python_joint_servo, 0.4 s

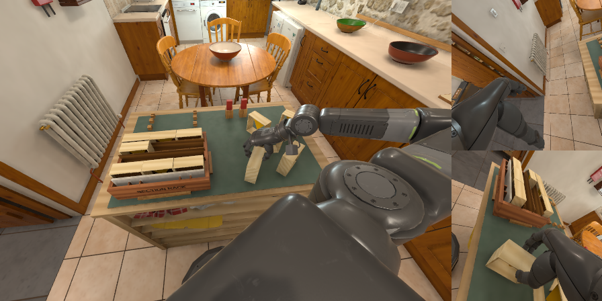R joints 81 109 -102 132 85 -36 -11, 274 -370 122, 1 0 -100, 85 52 1, 41, tips 15 18 124, 23 74 125, 6 74 125, -9 41 58, -21 40 54. L joints -14 128 36 75 118 -76 9, 457 428 531, 0 0 -100, -100 0 0, 96, tips 15 12 123, 21 -106 124, 4 -106 125, -13 -107 122, -28 -104 102. Torso joints 368. Base. Head -38 50. Camera 52 -47 605, 50 -39 -77, -61 -79 0
right.servo_j([1.417, 1.908, -1.779, 2.308, 1.485, -0.626, -0.196])
right.gripper.move(0.041)
right.move_thumb(0.015, 0.018, 0.124)
right.move_index(0.023, 0.074, 0.125)
right.move_middle(0.006, 0.074, 0.125)
right.move_ring(-0.009, 0.041, 0.058)
right.move_little(-0.021, 0.040, 0.054)
left.servo_j([-0.252, 2.234, 0.631, 1.317, 2.064, -1.332, 0.161])
left.gripper.move(0.096)
left.move_thumb(0.015, 0.012, 0.123)
left.move_index(0.021, -0.106, 0.124)
left.move_middle(0.004, -0.106, 0.125)
left.move_ring(-0.013, -0.107, 0.122)
left.move_little(-0.028, -0.104, 0.102)
torso.move(0.368)
base.move(0.000, 0.000, 0.000)
head.move(-0.659, 0.876)

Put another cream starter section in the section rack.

right.servo_j([1.424, 1.922, -1.749, 2.319, 1.513, -0.656, -0.204])
right.gripper.move(0.026)
right.move_thumb(0.016, 0.036, 0.121)
right.move_index(0.023, 0.066, 0.124)
right.move_middle(0.006, 0.066, 0.123)
right.move_ring(-0.009, 0.041, 0.057)
right.move_little(-0.020, 0.038, 0.056)
head.move(-0.662, 0.875)
